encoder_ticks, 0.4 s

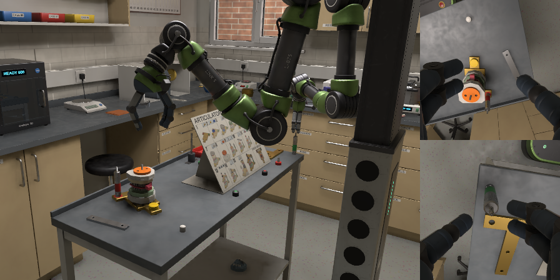R joints 43 -14 115 -21 -68 -145, 310 -480 129, 0 2 -100, -25 97 2, 36, tips 0 -27 145, 12 26 147, -12 26 146. L joints 32 5 133 -22 -102 -157, 386 458 333, 0 0 -100, 40 92 0, 56, tips 0 37 145, 12 -36 147, -12 -36 147. Torso joints 837. Base. Camera -280 1204 590, 52 -81 -29, -84 -54 2
2535,1885,3357,1805,1276,399,36,0,-27,145,12,26,147,-12,26,146,2413,2099,3566,1802,884,262,56,0,37,145,12,-36,147,-12,-36,147,837,0,0,2048

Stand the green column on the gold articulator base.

2535,1884,3299,1795,1332,423,23,0,-21,145,12,18,147,-12,18,146,2413,2099,3566,1802,884,262,56,0,37,145,12,-36,147,-12,-36,146,837,0,0,2048
